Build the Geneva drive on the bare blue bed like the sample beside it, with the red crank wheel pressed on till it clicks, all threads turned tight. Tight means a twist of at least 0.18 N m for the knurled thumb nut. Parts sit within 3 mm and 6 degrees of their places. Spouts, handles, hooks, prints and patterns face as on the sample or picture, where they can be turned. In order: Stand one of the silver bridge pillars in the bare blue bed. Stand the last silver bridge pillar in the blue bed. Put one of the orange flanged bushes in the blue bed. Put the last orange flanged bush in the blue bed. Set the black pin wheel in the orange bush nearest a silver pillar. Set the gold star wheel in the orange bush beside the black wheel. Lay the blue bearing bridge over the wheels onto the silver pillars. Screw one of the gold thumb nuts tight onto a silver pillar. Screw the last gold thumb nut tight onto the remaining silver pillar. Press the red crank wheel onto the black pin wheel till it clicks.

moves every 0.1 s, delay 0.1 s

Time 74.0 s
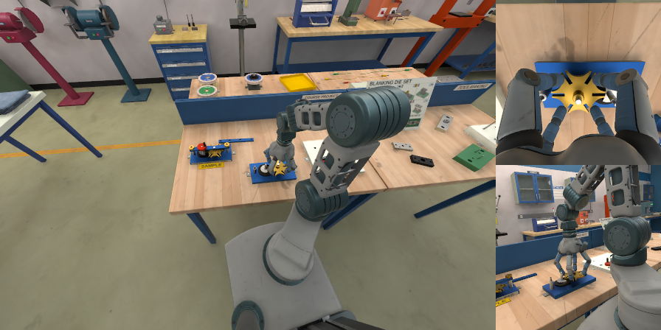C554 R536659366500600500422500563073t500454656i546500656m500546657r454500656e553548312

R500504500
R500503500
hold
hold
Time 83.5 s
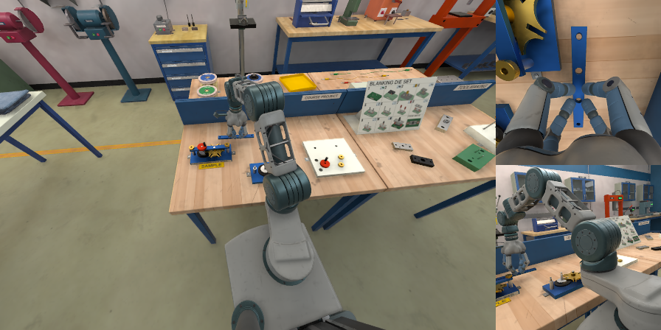C554 R486657420500600500565500576023t500480655i522500656m500522656r479500656e512569358

R520463479500499500500
R527480468
R533493461
R536498459499499500500
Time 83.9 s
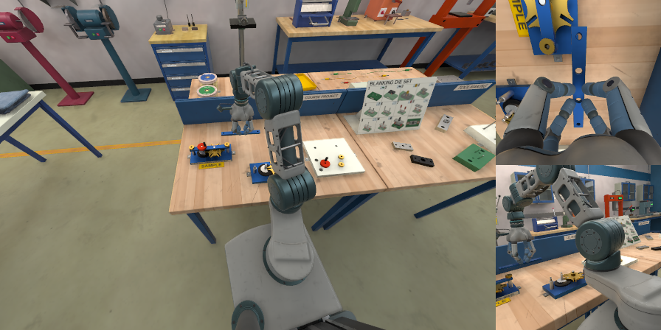C554 R496644410500600501565499576023t500480655i522500656m500522656r479500656e520559347

R536500459
R535501459499499500500
R535501459
R535500459499499500500
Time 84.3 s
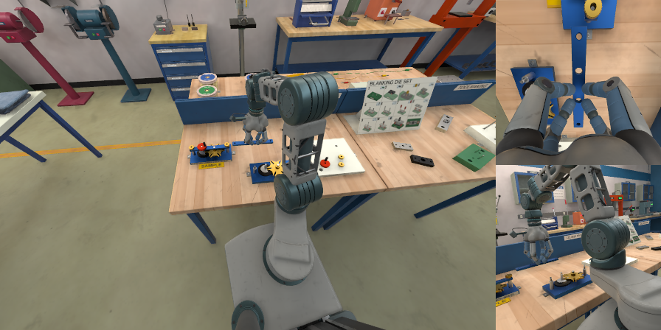C554 R511644392500600501563500577023t500480655i522500656m500522656r479500656e531551331

R535500459
R535500460499499500500
R531501464e524498465
R525501471
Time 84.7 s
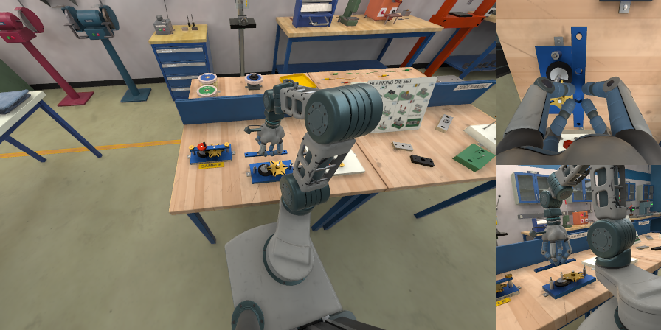C554 R526645375500600501562500578023t500480655i522500656m500522656r479500656e542548314

R519502479
R512503487
R506503493
R503502497
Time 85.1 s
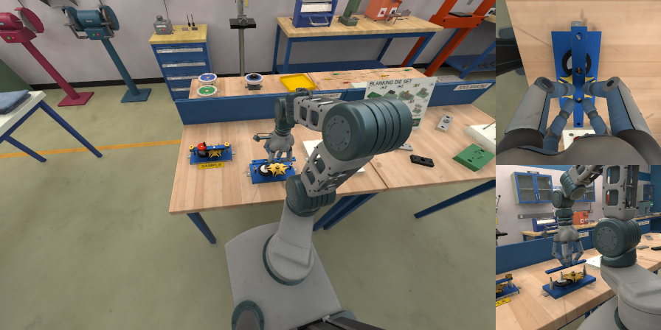C554 R533646367500600500562500578023t500480655i522500656m500522656r479500656e549548304

R501502498
hold
hold
hold
hold
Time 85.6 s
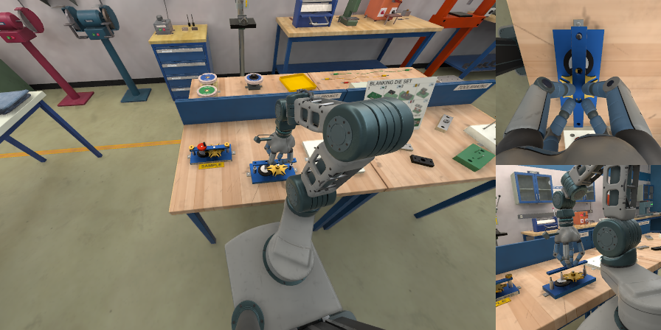C554 R533646366500600500562500578023t500480655i522500656m500522656r479500656e549548304

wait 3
R500501500500499500500
R500503500
R500505500
R500505500
R500505500
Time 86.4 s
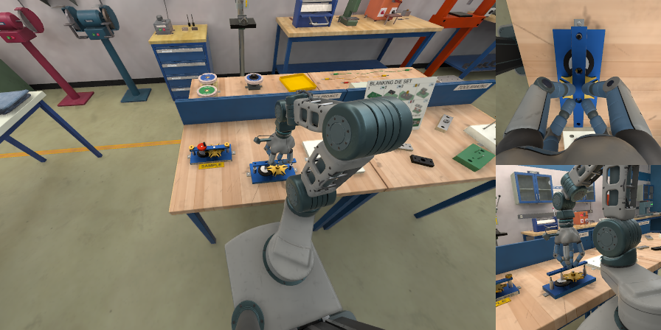C554 R533648366500600500562500579023t500480655i522500656m500522656r479500656e549548305

R500505500
R500505500
R500505500
R501505500
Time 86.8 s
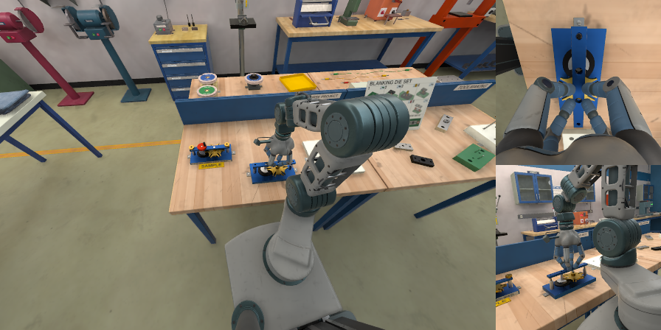C554 R533650366500600500562500579023t500480655i522500656m500521656r479500656e548548306

R501506500
R501505500
R501506500
R501506500
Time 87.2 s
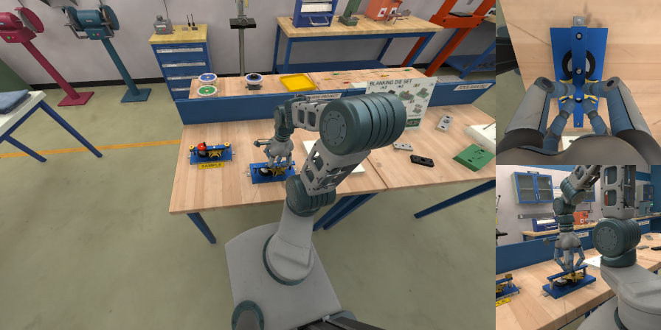C554 R533652366500600500562500579023t500480655i522500656m500522656r479500656e548548307

R501505500
R501504500
R501505500
hold
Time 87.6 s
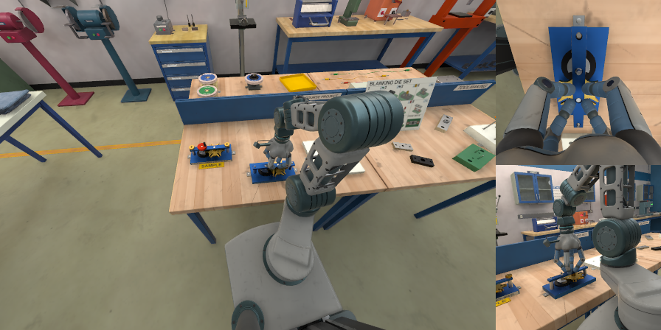C554 R533654366500600500562500579023t500480655i522500656m500522656r479500656e548548309

R500500501500500500500
R501500500
hold
hold
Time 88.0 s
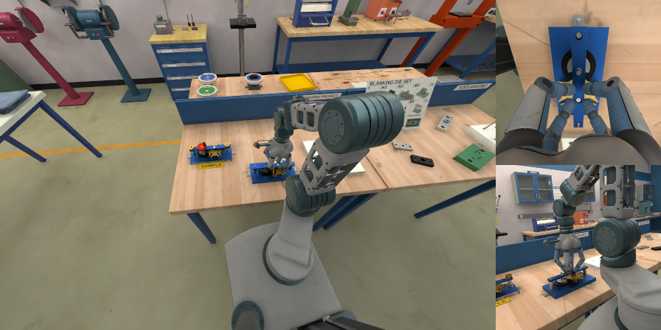C554 R533654366500600500562500579023t500480655i522500656m500522656r479500656e548548308

hold
hold
hold
hold
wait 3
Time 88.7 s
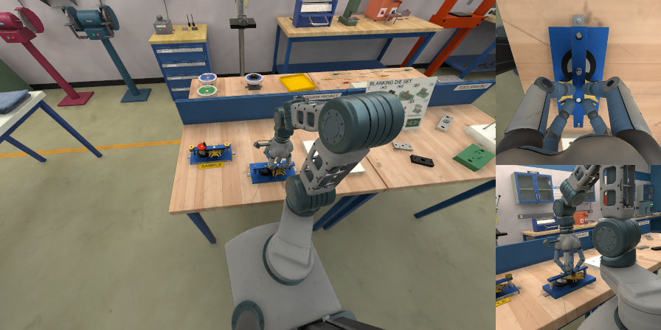C554 R533654366500600500562500579023t500480655i522500656m500522656r479500656e548548308

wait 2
R501499500t500514492i476500486m500476486r523500486
Rt500502499i493500496m500493496r506500496
R501498500t500492502i506500501m500507501r492500501
R502493500t500489503i509500502m500509502r490500502
R505489501500499500500i511500503m500511503r488500503
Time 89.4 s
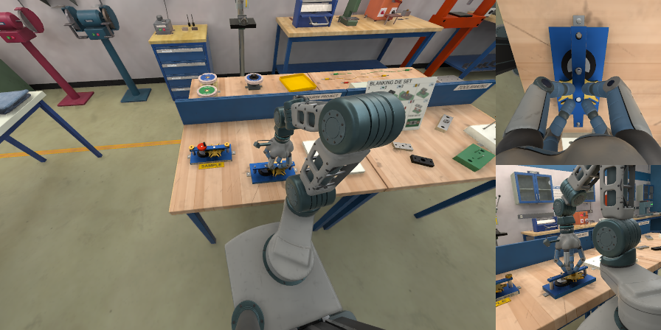C554 R533653366500600500562500579028t500476656i523500656m500523656r477500655e548548308

R515486503500496500500t500495501i506500502m500506502r494500502
R527486507500492500500t500499499i502500500m500502500
R538492509500488500500
R545498510500485500500t500501500r501500500
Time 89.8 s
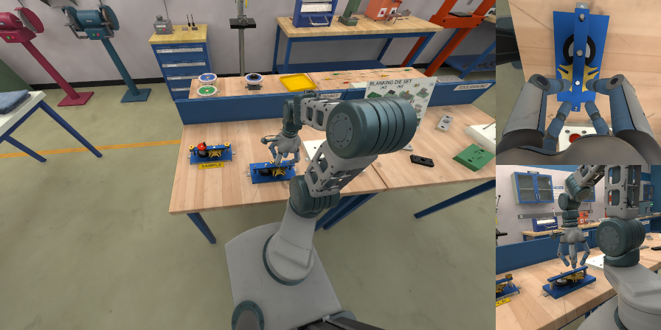C554 R542647368500600500555500584043t500469657i531500658m500531658r469500658e550548305

R548502511500484500500
R549503511500484499500
R549503511500484499500
R548502511500484500500
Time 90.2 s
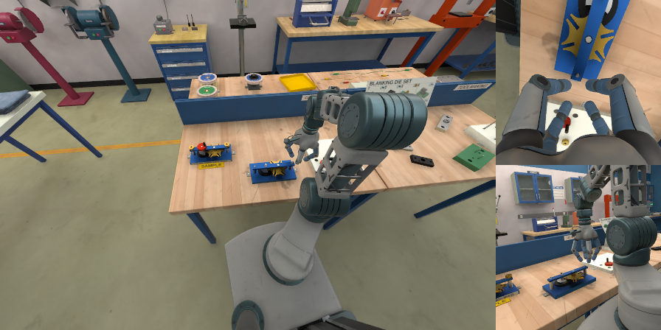C554 R562648372500600500534500594042t500470658i531500657m500531657r470500658e556548309

R549502511500484500500
R549503511501484499500
R548503511501484499500
R548503511500484499500
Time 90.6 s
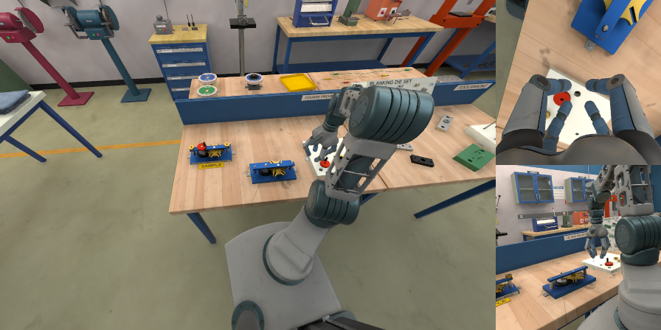C554 R583649377499600500511500599042t500470658i531500657m500531657r470500658e565550315

R548503511500484499500
R548503511500484500500
R547502510501485500500
R544502510501485499500
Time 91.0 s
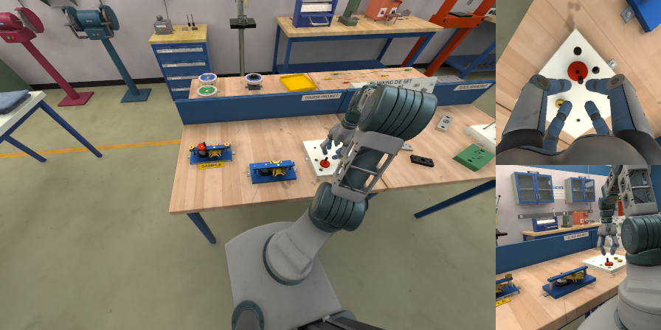C554 R604650382499600499487501599042t500470658i531500657m500531657r470500658e575554323

R536503508501488499500
R527504506500491499500
R517504504500495499500
R510503503
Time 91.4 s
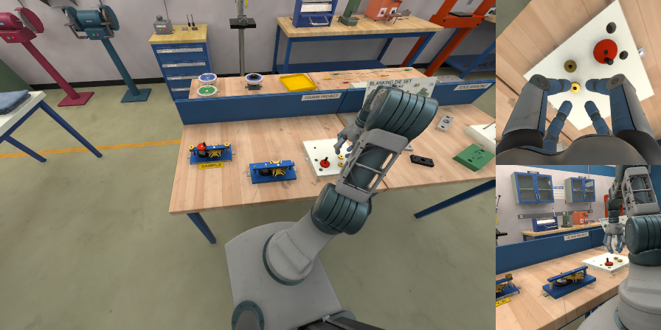C554 R619652385500600499471500596042t500470658i531500657m500531657r470500658e584559328

R505502502
R502502500
hold
hold
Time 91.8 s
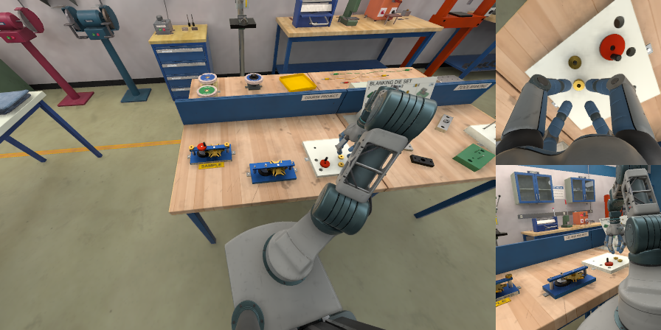C554 R621653385500600499470501595042t500470658i531500657m500531657r470500658e586560329

hold
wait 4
R500503500500494500500
R499506500500489500500
R499509500500486500500
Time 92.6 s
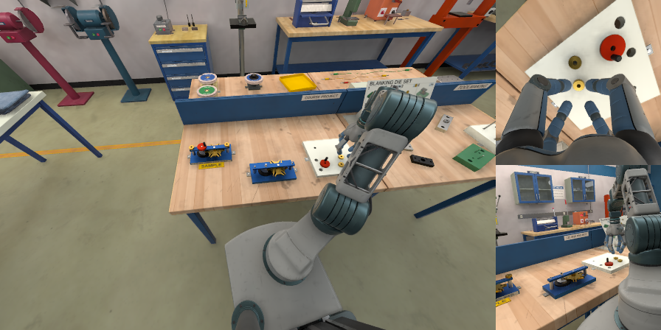C554 R621653385500600500467500594042t500470658i531500657m500531657r470500658e586560329

R499509499500484500500
R500510499500485500500
R500510500501487500500
R499511500
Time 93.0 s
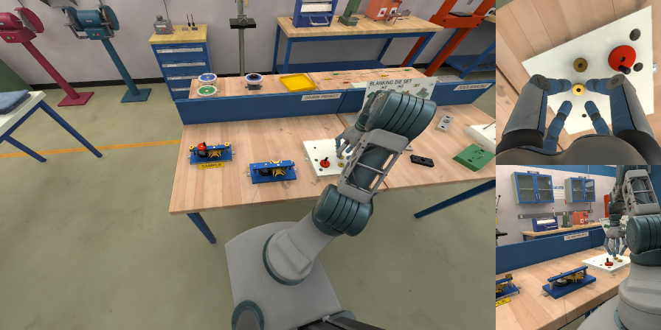C554 R620657385500600500447501585042t500470658i531500657m500531657r470500658e587561330

R500511500500498500500
R500508500
R500505500
R500503499
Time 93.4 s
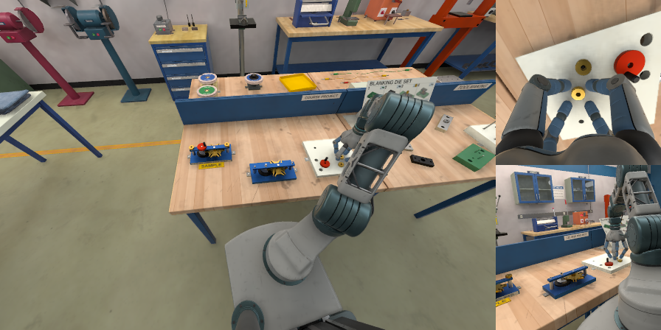C554 R620662385500600500442500581042t500470658i531500657m500531657r470500658e587563331

R500502500
hold
hold
hold
